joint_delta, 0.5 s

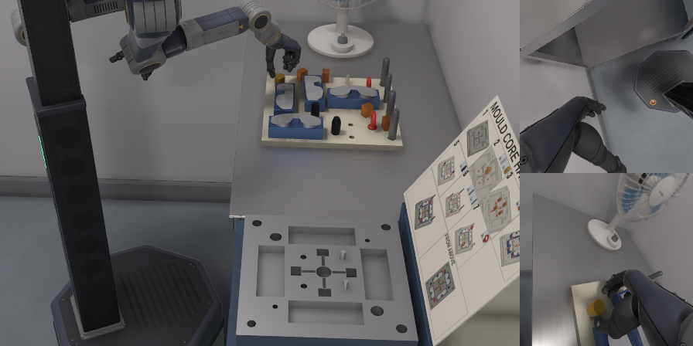R joints -80 46 75 81 -35 -58 -16, 499 74 74, 0 -1 -100, 94 34 -1, 42, tips 15 19 124, 23 76 125, 7 75 125, -10 40 66, -22 39 59. L joints -11 -41 13 135 -1 -100 0, 116 259 63, -67 14 -73, -75 -9 66, 96, tips 15 12 123, 21 -106 124, 4 -106 125, -13 -107 122, -28 -104 102. Torso joints 690. Base. Camera -243 -1524 1087, 31 72 -62, 92 -39 1

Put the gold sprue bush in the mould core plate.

R492477509490524526500499t500500500i500500500m500500500r500500500l501500500 B500500500
